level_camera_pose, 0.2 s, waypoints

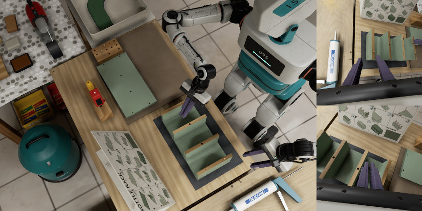R 45 1444 569, -36 87 -35, -71 -1 70, 6. L 310 1384 339, -52 85 8, -54 -40 74, 44. Base. Camera 1628, -4 92 39, 100 5 0
R511861392464587465429499570006 L578846335448585508446460574044 B500500500

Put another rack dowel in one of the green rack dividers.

R524861381469587460421500561000
